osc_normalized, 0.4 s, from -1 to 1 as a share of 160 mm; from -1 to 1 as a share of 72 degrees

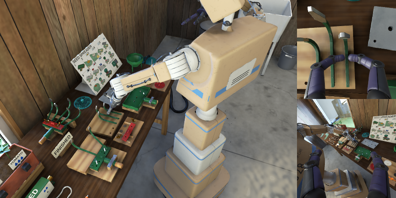R 339 -124 1351, 7 91 -40, 86 -26 -44, 126, tips 0 -74 146, 0 74 147. L 462 417 847, 33 26 -91, 56 -83 -3, 7, tips 0 12 130, 0 -12 131. Base. Camera -494 821 1955, 56 -43 -71, -61 -79 -1

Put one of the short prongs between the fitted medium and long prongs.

[0.000, 0.000, 0.000, 0.000, 0.000, 0.000, -1.00, 0.000, 0.000, 0.000, 0.000, 0.000, 0.000, 0.009, 0.000, -0.036, 0.000, 0.000, 0.000, 0.89, 0.000, 0.000, 0.000, 0.000, 0.000, 0.000, 0.000, 0.000, 0.000]
